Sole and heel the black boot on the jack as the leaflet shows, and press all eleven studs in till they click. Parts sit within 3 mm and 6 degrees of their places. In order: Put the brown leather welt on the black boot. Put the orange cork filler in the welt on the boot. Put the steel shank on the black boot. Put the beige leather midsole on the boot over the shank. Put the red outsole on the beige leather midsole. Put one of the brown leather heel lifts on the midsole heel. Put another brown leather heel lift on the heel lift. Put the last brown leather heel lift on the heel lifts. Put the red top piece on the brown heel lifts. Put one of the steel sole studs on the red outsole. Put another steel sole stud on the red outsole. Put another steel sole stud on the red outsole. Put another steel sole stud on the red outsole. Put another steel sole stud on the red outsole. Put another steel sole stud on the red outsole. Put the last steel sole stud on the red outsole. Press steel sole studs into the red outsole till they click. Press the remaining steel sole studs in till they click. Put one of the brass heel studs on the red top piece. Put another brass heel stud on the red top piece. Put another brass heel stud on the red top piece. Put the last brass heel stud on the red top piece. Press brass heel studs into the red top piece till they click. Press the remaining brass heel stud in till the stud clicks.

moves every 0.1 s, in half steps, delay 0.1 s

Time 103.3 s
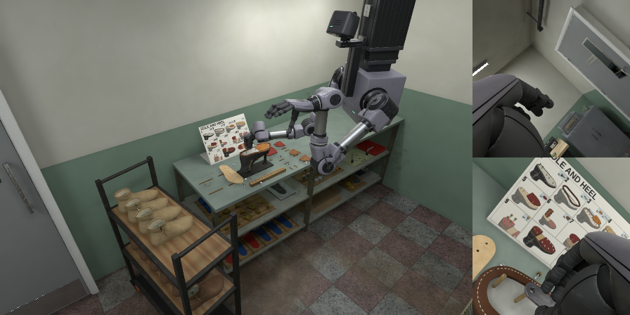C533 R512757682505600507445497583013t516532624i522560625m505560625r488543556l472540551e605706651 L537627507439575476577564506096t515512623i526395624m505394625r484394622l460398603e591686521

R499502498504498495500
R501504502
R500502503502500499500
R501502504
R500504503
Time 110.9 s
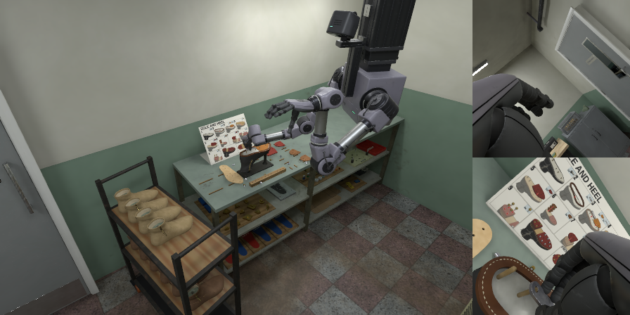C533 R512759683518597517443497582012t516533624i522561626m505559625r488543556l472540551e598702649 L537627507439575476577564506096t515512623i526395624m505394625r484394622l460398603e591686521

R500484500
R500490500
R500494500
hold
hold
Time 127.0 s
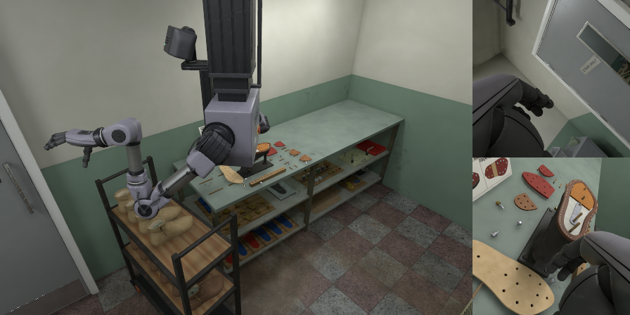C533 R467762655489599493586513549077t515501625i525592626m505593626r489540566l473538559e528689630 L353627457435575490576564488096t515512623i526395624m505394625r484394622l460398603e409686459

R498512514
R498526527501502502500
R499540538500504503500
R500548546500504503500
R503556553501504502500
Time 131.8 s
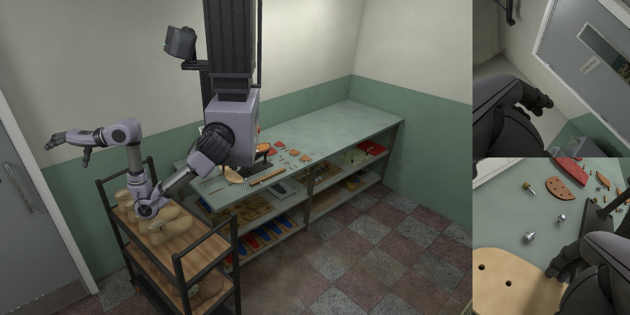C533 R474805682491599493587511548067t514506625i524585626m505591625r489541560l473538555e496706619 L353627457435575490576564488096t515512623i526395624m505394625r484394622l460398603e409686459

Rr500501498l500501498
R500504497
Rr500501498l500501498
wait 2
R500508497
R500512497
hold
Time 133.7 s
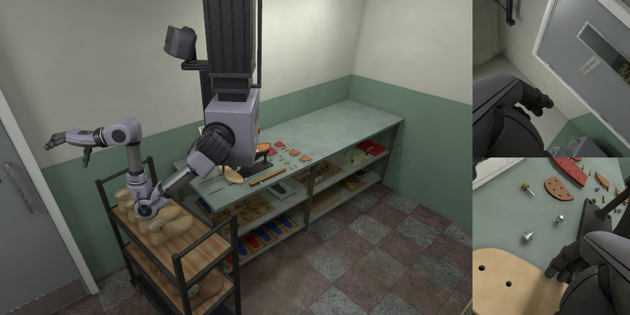C533 R474803682491599493586511549067t514506625i524585626m505591625r488543556l472539551e500705620 L353627457435575490576564488096t515512623i526395624m505394625r484394622l460398603e409686459

R481468505500488500500
R470464507501482502500
R466462508501478502500
R463462508500476500500
R463462508500474500500
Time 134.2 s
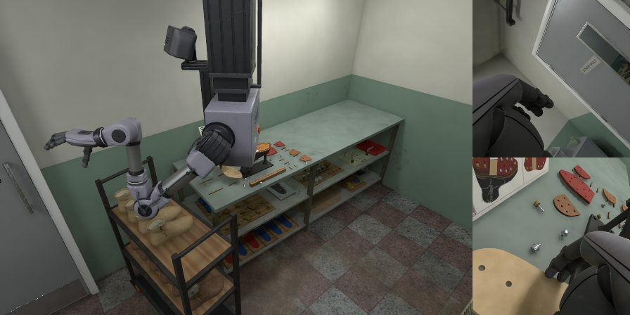C533 R467794683491599493578511561067t514506625i524585626m505591625r488543556l472539551e505703622 L353627457435575490576564488096t515512623i526395624m505394625r484394622l460398603e409686459

R462462509500474500500
R462460509500474500500
R460462510501474502500
R462462509501474502500
R463462508500474500500
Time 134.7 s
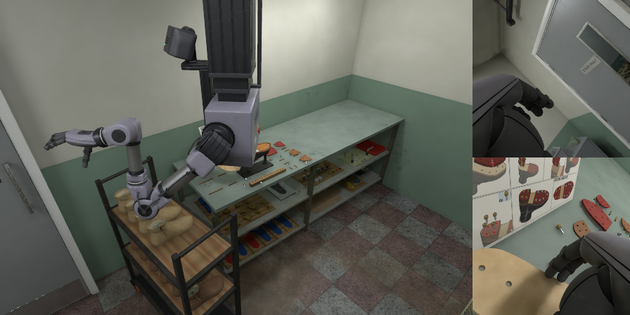C533 R459785685493599492564511576067t514506625i524585626m505591625r488543556l472539551e507702624 L353627457435575490576564488096t515512623i526395624m505394625r484394622l460398603e409686459

R462460509500474500500
R462462509500474500500
R462462509501474502500
R462462509501474502500
R463462508500474500500
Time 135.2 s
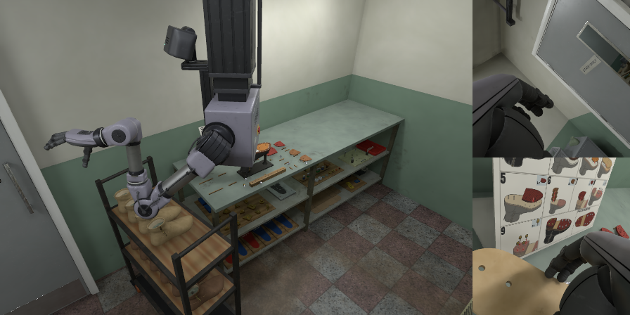C533 R449775687495599491545511589067t514506625i524585626m505591625r488543556l472539551e507699627 L353627457435575490576564488096t515512623i526395624m505394625r484394622l460398603e409686459

R462462506500474500500
R462462509501476502500
R463464508501476502500
R463462508498474501500
R462462509500474500500
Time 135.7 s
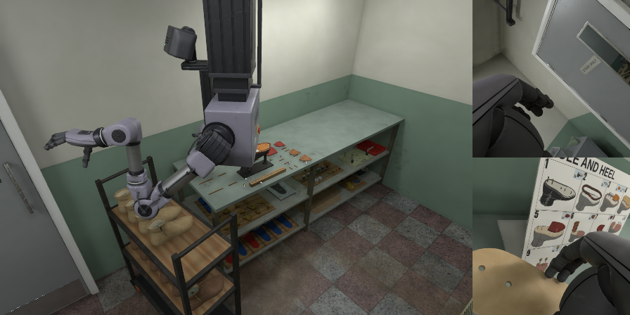C533 R438765689497599491521510597067t514506625i524585626m505591625r488543556l472539551e506695632 L353627457435575490576564488096t515512623i526395624m505394625r484394622l460398603e409686459

R462460509500474500500
R462462506501476502500
R462460509501476502500
R462462509500476500500
R462462509500476500500
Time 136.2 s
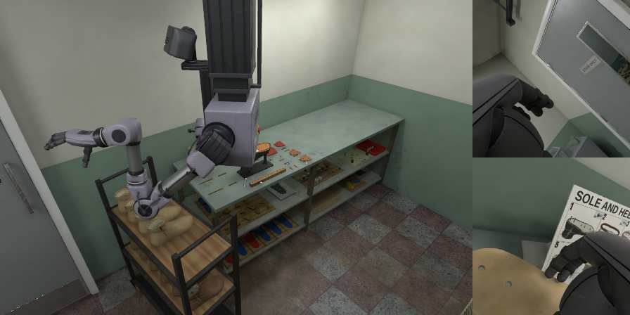C533 R429756691498600491501509600067t514506625i524585626m505591625r488543556l472539551e505693635 L353627457435575490576564488096t515512623i526395624m505394625r484394622l460398603e409686459

R463464508501476502500
R469468506501480502500
R481478505500488500500
hold
hold
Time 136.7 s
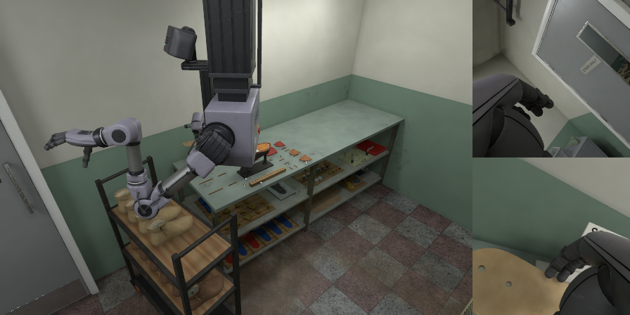C533 R421747693499600491483509598067t514506625i524585626m505591625r488543556l472539551e501690639 L353627457435575490576564488096t515512623i526395624m505394625r484394622l460398603e409686459

hold
B499500499
B492499493
R500500500 B479496481
B463494466
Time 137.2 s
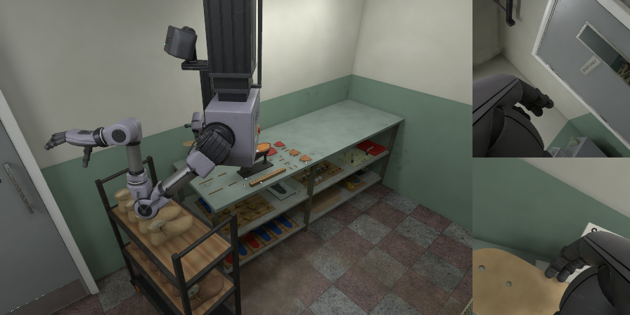C533 R425747694499600490484509598067t514506625i524585626m505591625r488543556l472539551e507690638 L354627459435575491576564487096t515512623i526395624m505394625r484394622l460398603e411686461

B450492454
B442492447
B439491445
B441492446
B449493453
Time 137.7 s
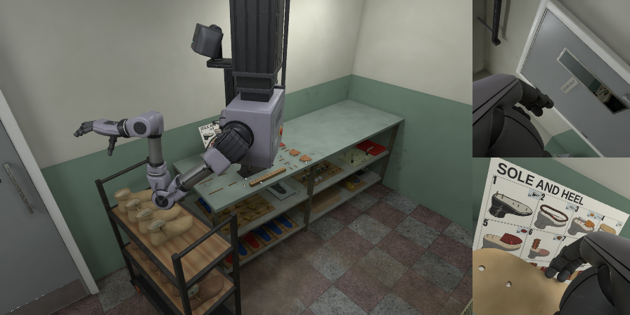C533 R477747701498600491499509600067t514506625i524585626m505591625r488543556l472539551e547690634 L371627480434575501573564476096t515512623i526395624m505394625r484394622l460398603e426686472

B459494462
B473496476
B490498490
hold
hold
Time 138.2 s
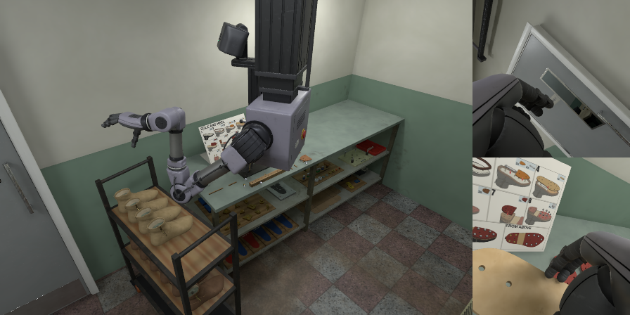C533 R516747701497600491510509599067t514506625i524585626m505591625r488543556l472539551e578690627 L386628493435575508570564468096t515512623i526395624m505394625r484394622l460398603e439686480

hold
hold
hold
R500500500500498500500
R499500496502494499500
R500498487502492499500
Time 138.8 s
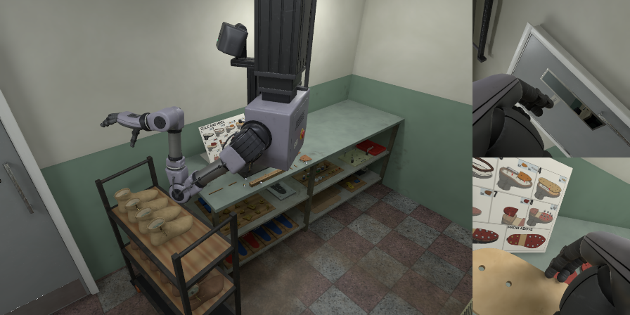C533 R515747701497600491509509599067t514506625i524585626m505591625r488543556l472539551e578690627 L385627493435575509570564468096t515512623i526395624m505394625r484394622l460398603e439686480

R499498478503490500500
R498500471503490500500
R499500463503490500500
R498500454502490499500
R498498451502490499500
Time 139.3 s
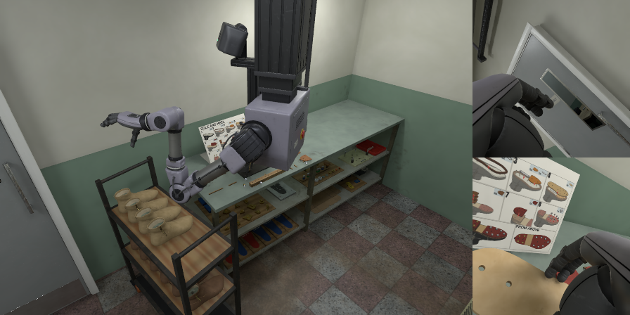C533 R515747694498600494501506600067t514506625i524585626m505591625r488543556l472539551e585689624 L385627493435575509570564468096t515512623i526395624m505394625r484394622l460398603e439686480

R494500446502492499500
R497500447503492500500
R497502447503490500500
R499502446502490499500
R496502445502492499500
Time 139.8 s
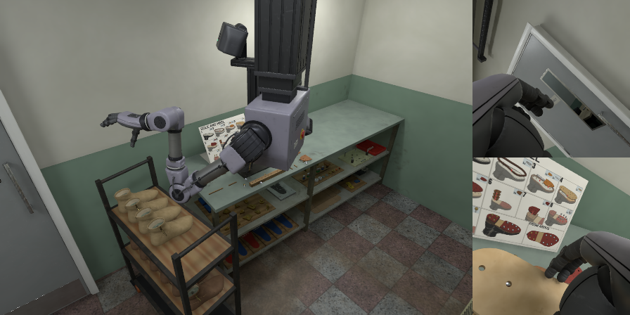C533 R515747682499600496493504600067t514506625i524585626m505591625r488543556l472539551e590690620 L385627494435575509570564468096t515512623i526395624m505394625r484394622l460398603e439686480

R496502445502492499500
R497502447502490499500
R497504447502490499500
R497508450500492500500
R497516450500492500500
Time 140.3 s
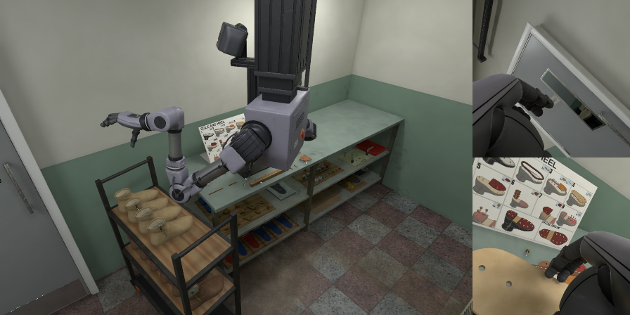C533 R514748666500600498485502599067t514506625i524585626m505591625r488543556l472539551e594695609 L385627494435575509570564468096t515512623i526395624m505394625r484394622l460398603e439686480

R498524454503492500500
R497532457503492500500
R498540464
R499544468500496500500
R498546474500496500500
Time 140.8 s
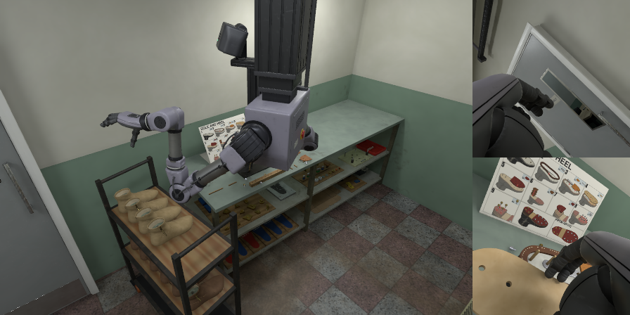C533 R513755656500600500479500598067t514506625i524585626m505591625r488543556l472539551e593702597 L385627494435575509570564468096t515512623i526395624m505394625r484394622l460398603e439686480

R499548478500496500500
R498550481502496499500
R499550483
R499550486
R499550488500498500500
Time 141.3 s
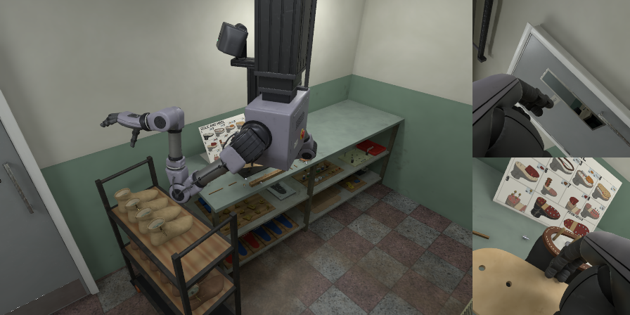C533 R513769650501600500476500597067t514506625i524585626m505591625r488543556l472539551e588708584 L385627493435575509570564468096t515512623i526395624m505394625r484394622l460398603e439686480

R500552487
R500554487501498502500
R500552487
R499550488500498500500
R500550487
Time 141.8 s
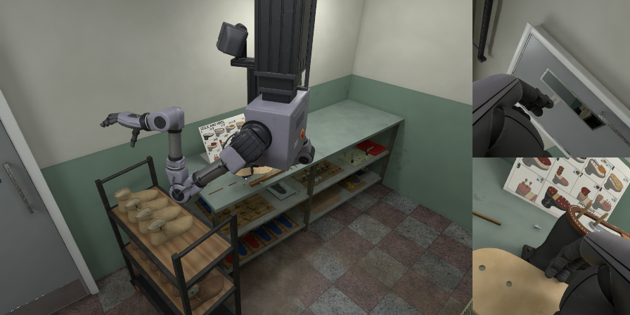C533 R513782647500600500474499597067t514506625i524585626m505591625r488543556l472539551e583711578 L385627493435575509570564468096t515512623i526395624m505394625r484394622l460398603e439686480

R499550486502498499500
R500546487
R498542491
R498534494
R501528494500498500500
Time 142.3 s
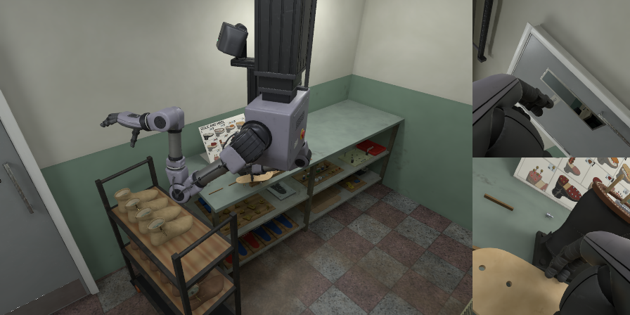C533 R512794644501600501473499596067t514506625i524585626m505591625r488543556l472539551e578713575 L385627494435575509570564468096t515512623i526395624m505394625r484394622l460398603e439686480

R500520497
R500514500
R500508500
hold
hold
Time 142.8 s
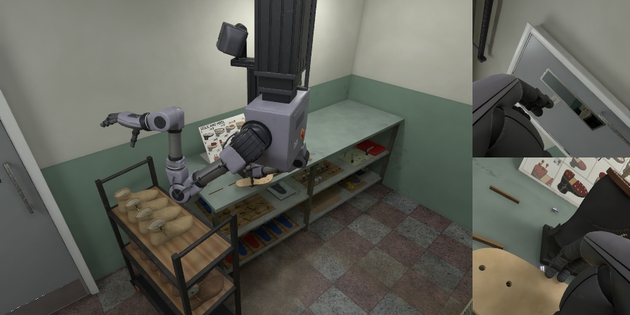C533 R512799644500600501472499596067t514506625i524585626m505591625r488543556l472539551e577713575 L385627494435575509570564468096t515512623i526395624m505394625r484394622l460398603e439686480

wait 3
R500500500
R500504500
hold
R500502500
hold
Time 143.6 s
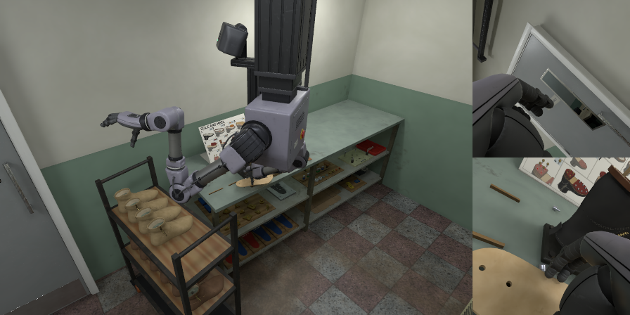C533 R512799644500600501472499596067t514506625i524585626m505591625r488543556l472540551e577713575 L385627494435575509570564468096t515512623i526395624m505394625r484394622l460398603e439686480

hold
R500500500t502523498i500493500m500487499r500500501l500501500
Rt501512500i500499500m500493500r500499504l500499503
Rt501499500i501506500m500499500r500500507l500500506
Rt500494499i501508499m500502499r500498509
R500502500t500493499i501509499l500499505
Rt500493499m500503500
Rt500495500i500501500
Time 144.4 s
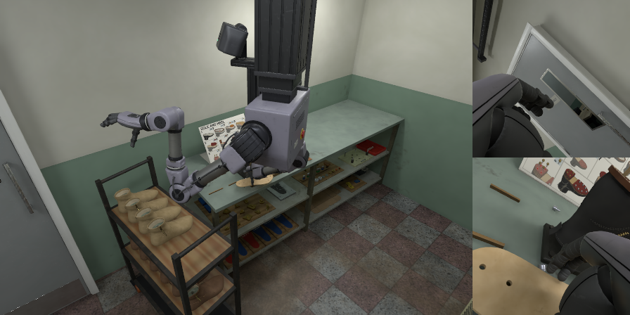C533 R512799644500600501472499596078t515501624i525594625m505593625r489540566l473538559e576714575 L385627494435575509570564468096t515512623i526395624m505394625r484394622l460398603e439686480

Rm500500501
Rt500501500
Rm500499500
R500496500
R500488500t500501500
R509478498500500503500
R520470497500500507500
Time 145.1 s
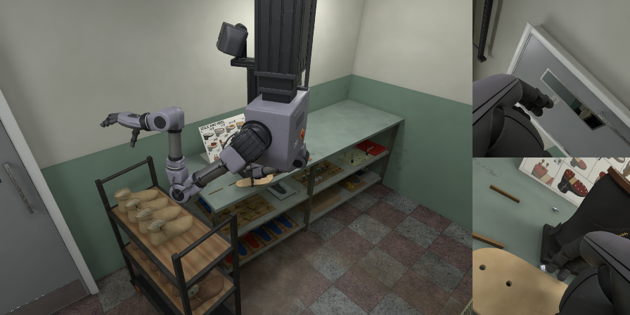C533 R512798644500600501472499596078t515500624i525593625m505593625r489540566l473538559e577713575 L385627494435575509570564468096t515512623i526395624m505394625r484394622l460398603e439686480

R538472497501502512500
R551478494501502514500
R548488494501500514500
R536494495500500510500
R520498497499500506500
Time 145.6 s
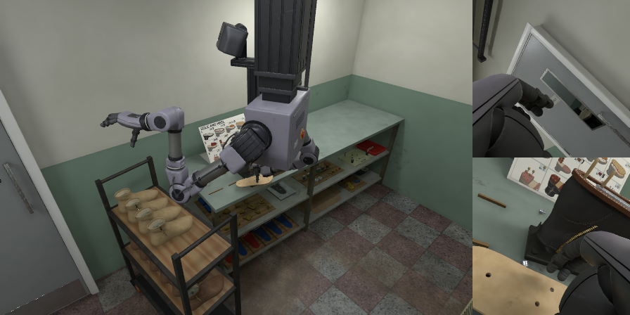C533 R522792642490599502473496596078t515500624i525593625m505593625r489540566l473538559e593707575 L385628494435575509570564468096t515512623i526395624m505394625r484394622l460398603e439686480

R509498498500500503500
hold
hold
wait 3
Rt500496500i501507498m500503499r500500501
Rt500483497i502520493m500514496r500500513l500499507
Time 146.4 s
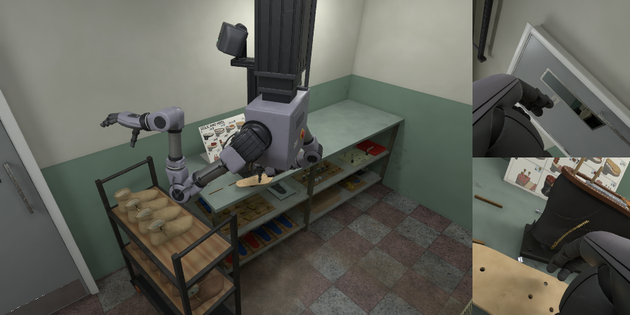C533 R524792642488599501474495596078t515500624i525593625m505593625r489540566l473538559e594706576 L385627494435575509570564468096t515512623i526395624m505394625r484394622l460398603e439686480

Rt500472491i503527488m500527490r499525541l499507529
Rt501471486i503530482m500534483r495571543l492542545
Rt500477485m500524486r492588521l483583520
Ri501512491r494563499l484577497
Rm500506495r497531488
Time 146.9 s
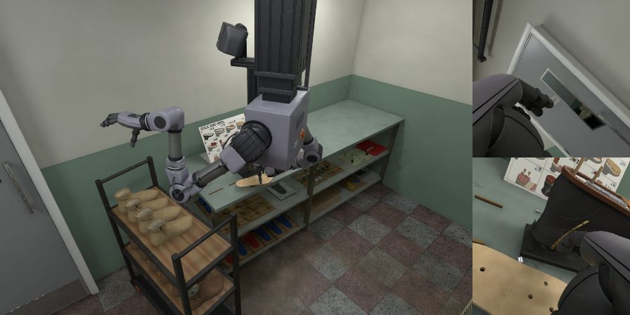C533 R524792642488599501474495596096t516471615i528627608m505627610r484601615l466577606e594706576 L385627494435575509570564468096t515512623i526395624m505394625r484394622l460398603e439686480

Ri500502498r499511493l497512488
Rl499504495
Rt500500499i500498502m500498502r500499502l501497503
Rt500503502i499494506m500494506r501494506l502493508
Rt500507504i499491508m500491508r501491509l502490509
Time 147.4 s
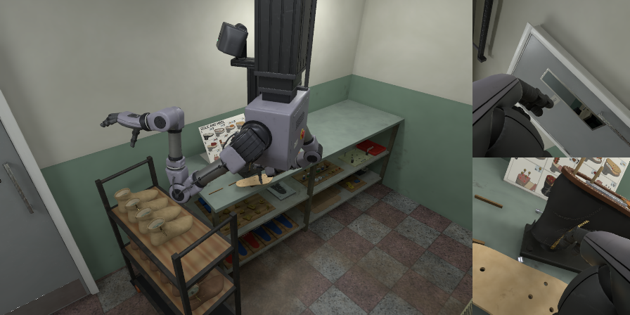C533 R524792642488599501474495596096t515463607i529631605m505632607r481631604l456619589e594706576 L385627494435575509570564468096t515512623i526395624m505394625r484394622l460398603e439686480

Rt500508508i499489509m500489509r501489509l502491507
Rt500511509i499489509m500489509r501489509l502491507
Rt500512507i499489508m500489508r501489508l501496504
Rt500511505i499489507m500489507r501489507l501496503
Ri499494503m500494503r501494503l501496502
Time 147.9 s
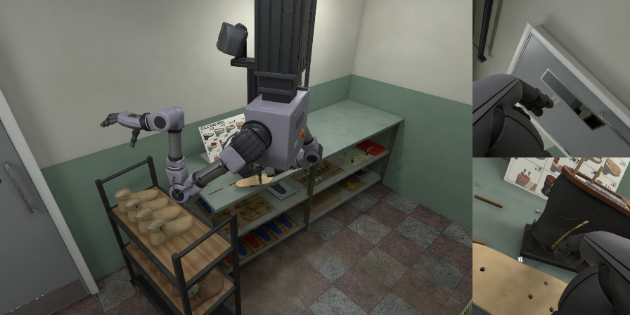C533 R524792642488599501474495596096t515475617i527617618m505618619r483617616l459607600e594706576 L385627494435575509570564468096t515512623i526395624m505394625r484394622l460398603e439686480

Rt500504502i499495503m500494503r501495503
Rt500504502i500496503
Rt500497499i500499501m500499501r500498501
Rt500511502i500492502m500494501
R497502500t500503501i500499501m500501500
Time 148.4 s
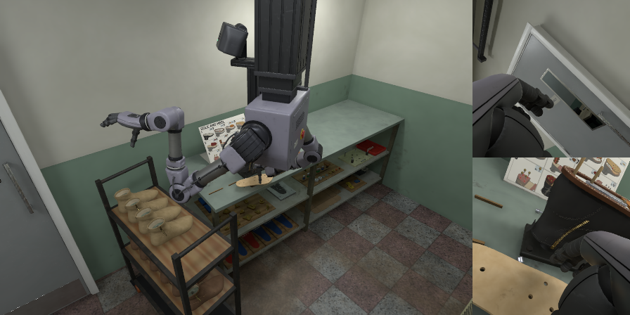C533 R524792642488599501474495596096t515484621i526608623m505609624r484608621l461600604e594706576 L385627494435575509570564468096t515512623i526395624m505394625r484394622l460398603e439686480

R485508504t500502501m500500501l499504498
R470516507m500502500
R462526509500502503500
R466532508
R476534505
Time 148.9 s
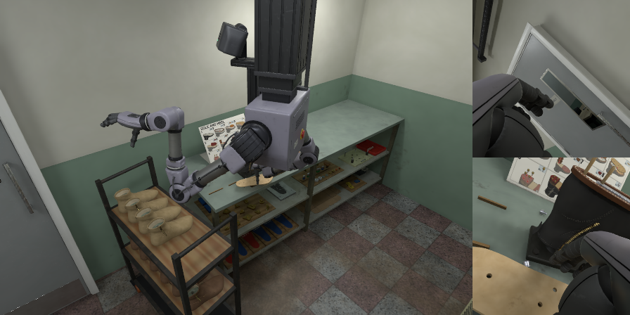C533 R519795643488599501474495596096t515486622i526607624m505608625r484608621l460604602e588709576 L385627494435575509570564468096t515512623i526395624m505394625r484394622l460398603e439686480

R487532502
R496522501
R500514500
R500506500
hold
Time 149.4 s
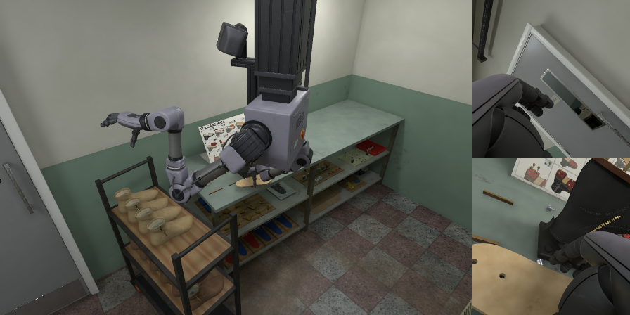C533 R516802644487599501474495597096t515486622i526607624m505608624r484608621l460604602e582712577 L385627494435575509570564468096t515512623i526395624m505394625r484394622l460398603e439686480

R500500500
hold
Rt500501501i500498501m500498501r500499501l501497502
Rt500505502i499495502m500495501r500495501l501495503
Rt500508502i499492502m500492501r501492501l502493504
Rt500511502i499490501m500490500r501489500l502492504
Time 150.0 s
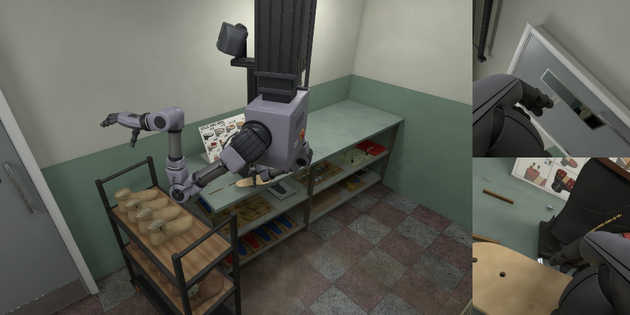C533 R516802644487599501474495597096t515488623i526604625m505605625r484605622l461600604e581712577 L385627494435575509570564468096t515512623i526395624m505394625r484394622l460398603e439686480

Rt500510501i499489500m500489500r501489500l502491504
Rt499500500i499490499m500489500r500501500l502491503
Rt500502501i499494500m500499500r500499500l501497501
Rt500512502i500501500r500498500
Rt501524503i500499501m500501500r500498500
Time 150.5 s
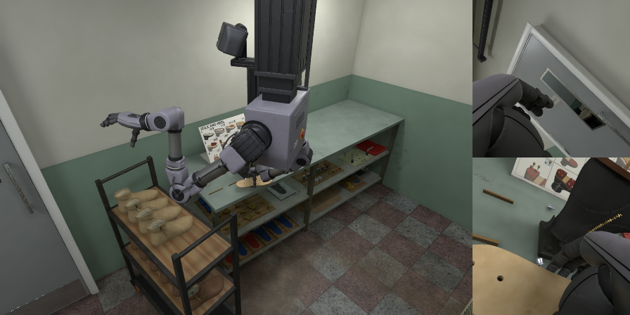C533 R516802644487599501474495597088t515490624i525591625m505595625r485599622l463589609e581712577 L385627494435575509570564468096t515512623i526395624m505394625r484394622l460398603e439686480

Rt501527502i500494501m500496500r500496501
R498500501t501522501i499490501m500493500r500494501
Rt500520501i499488501m500491500
hold
Ri499489501
Ri499490501
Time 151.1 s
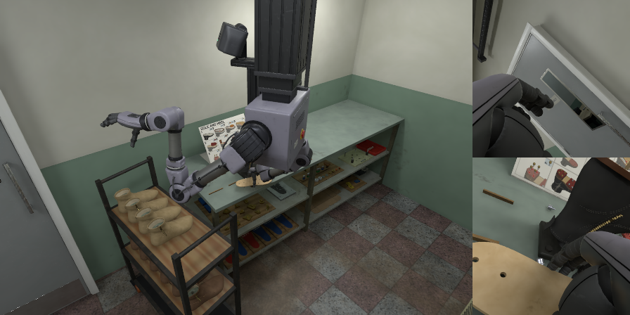C533 R515802644487599501474495597084t515496625i525594626m505597625r484601621l463591608e581712577 L385627494435575509570564468096t515512623i526395624m505394625r484394622l460398603e439686480

R500496500
R500490500
R500484500
R500478500
R501472502
R501466502
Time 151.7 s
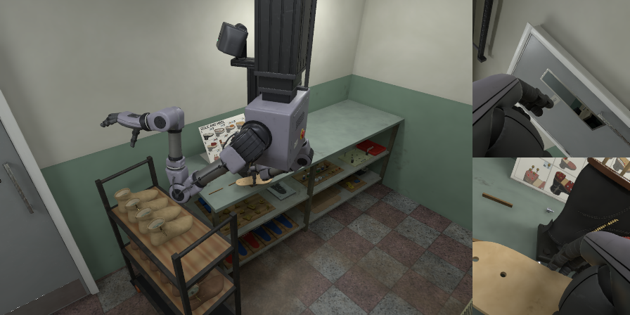C533 R515799644487599501474495597084t515496625i525594626m505597625r484600621l463591608e584711576 L385627494435575509570564468096t515512623i526395624m505394625r484394622l460398603e439686480

R499458506
R500454507
R500450510
R500448510502498499500
R501448512
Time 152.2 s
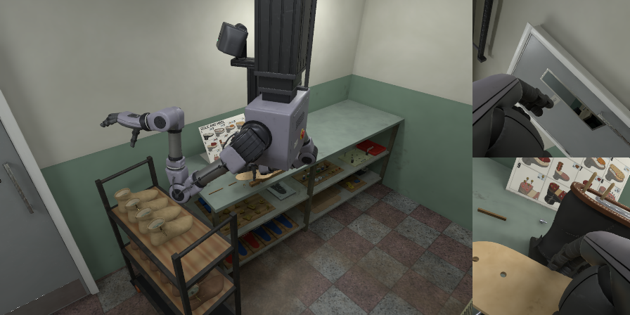C533 R516787646487599501474495597084t515496625i525594626m505597625r484600621l463591608e590708578 L385627494435575509570564468096t515512623i526395624m505394625r484394622l460398603e439686480

R501448512
R501448512499498498500
R498450511
R500448513500498500500
R500450513
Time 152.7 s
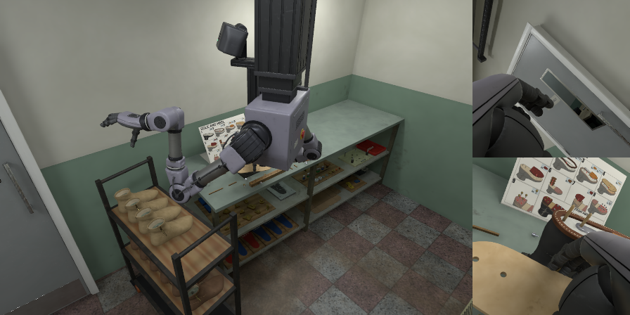C533 R516775648488599501473495596084t515496625i525594626m505597625r484600621l463591608e595705582 L385627494435575509570564468096t515512623i526395624m505394625r484394622l460398603e439686480

R501448514500498500500
R502448516
R502448519500498500500
R500450520500498500500
R500452523500496500500
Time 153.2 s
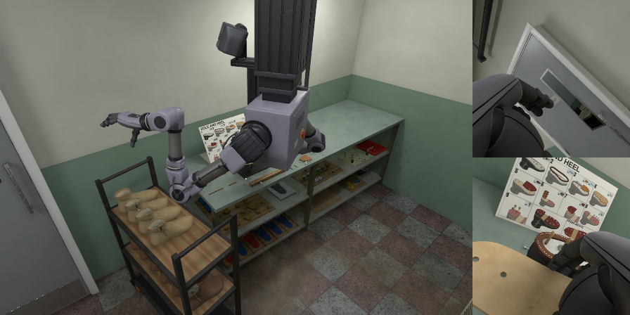C533 R516762652487599501472495596084t515496625i525594626m505597625r484600621l463591608e601698592 L385627494435575509570564468096t515512623i526395624m505394625r484394622l460398603e439686480

R502454526500496500500
R501460532499496498500
R502464539499494498500
R501472544500494500500
R505482549500492500500
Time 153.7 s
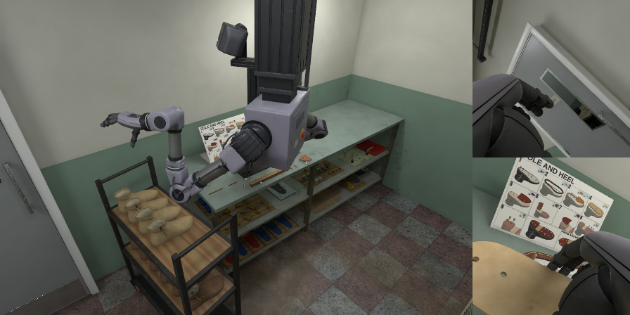C533 R516751659488599500468496595084t515497625i525594626m505597625r484600621l463591608e606685609 L385627493435575509570564468096t515512623i526395624m505394625r484394622l460398603e439686480

R503492550500492500500
R503496553502492499500
R503500553500494500500
R503500553500494500500
R503498553500492500500
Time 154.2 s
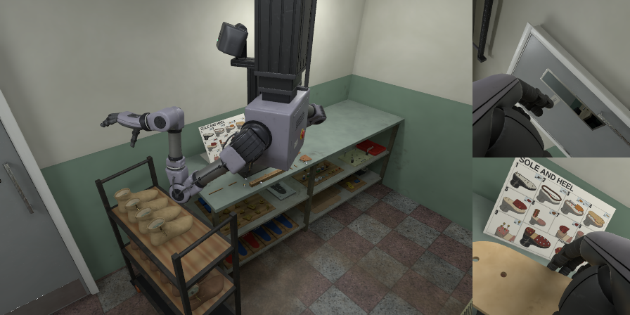C533 R517749674488599499461496592084t515497625i525594626m505597625r484600621l463591608e604671625 L385627493435575509570564468096t515512623i526395624m505394625r484394622l460398603e439686480

R503498553500492500500t499520501r501493501
R503498553502492499500
R503500553502492499500
R503500550500492500500
R504500552500492500500
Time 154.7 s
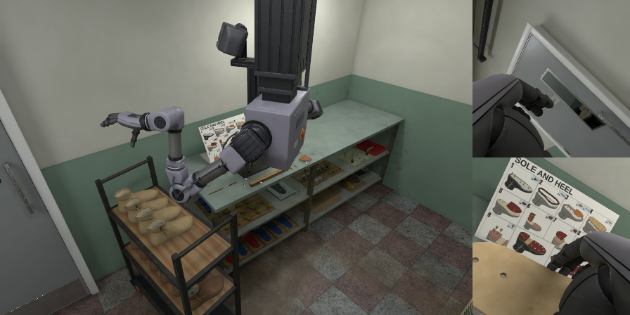C533 R518749687488599498454496589084t515496624i525593626m505597625r484600621l463591608e601668630 L385627493435575509570564468096t515512623i526395624m505394625r484394622l460398603e439686480

R504500548500490500500
R501508534500490500500
R501514522502490499500
R500522507
R500522500
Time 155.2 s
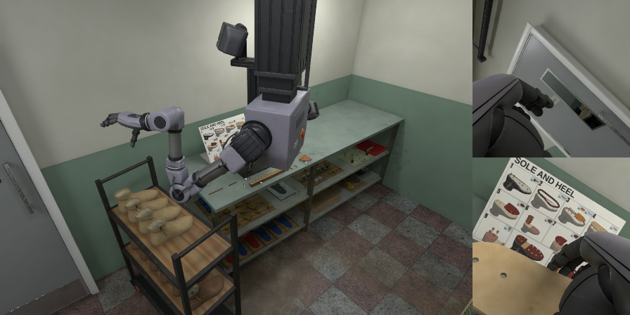C533 R518751696488599497447496585084t515496624i525593626m505597625r484600621l463591608e597673630 L385627494435575509570564468096t515512623i526395624m505394625r484394622l460398603e439686480

R499520498500500500500
R498512501
Rt501521502m500493500r501494501
hold
hold
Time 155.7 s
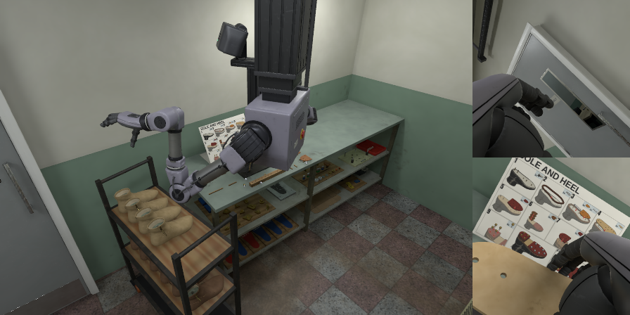C533 R518754696488599497447496584084t515496624i525593626m505597625r484600621l463591608e596677628 L385627494435575509570564468096t515512623i526395624m505394625r484394622l460398603e439686480

R502500493
R503502485
R503504475502500499500
R503504470
R503508470502502499500
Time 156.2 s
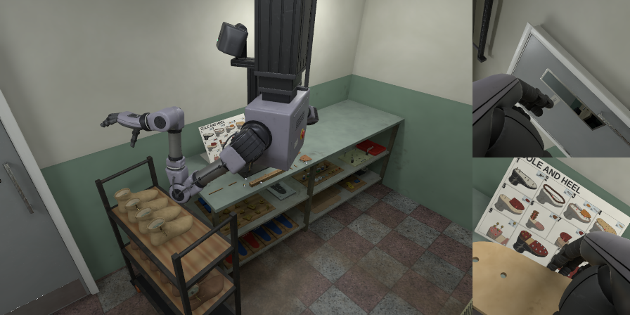C533 R519755693489599498447496584085t515496624i525593626m505597625r484600621l463591608e597677627 L385627494435575509570564468096t515512623i526395624m505394625r484394622l460398603e439686480

R503510475
R501510482
R500510493
hold
hold
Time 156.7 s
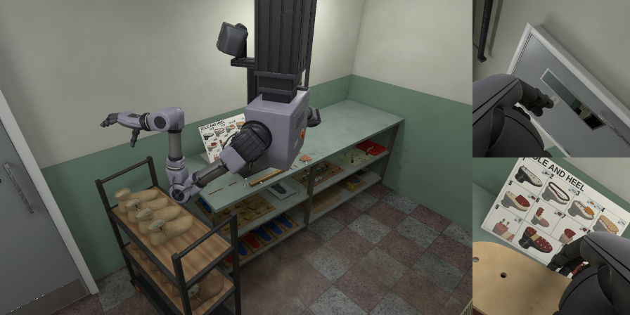C533 R519757688489599498447496585085t515496624i525593626m505597625r484600621l463591608e599678624 L385627494435575509570564468096t515512623i526395624m505394625r484394622l460398603e439686480

hold
R501500502
R500504500
R500508500t502520502
R500510500
R501510502
